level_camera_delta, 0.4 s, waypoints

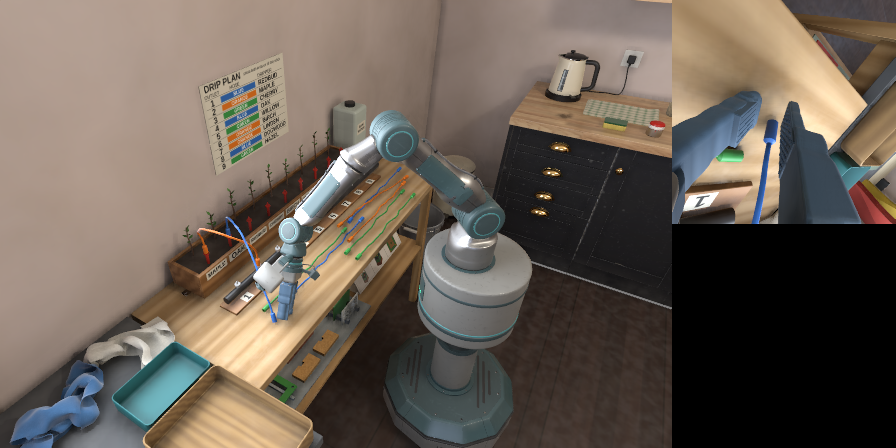R -161 970 865, -17 85 -50, -16 -52 -84, 24. Base. Camera 1001, -1 60 80, 100 1 0

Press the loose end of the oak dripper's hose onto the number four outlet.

R496500500500499500500 B500500500
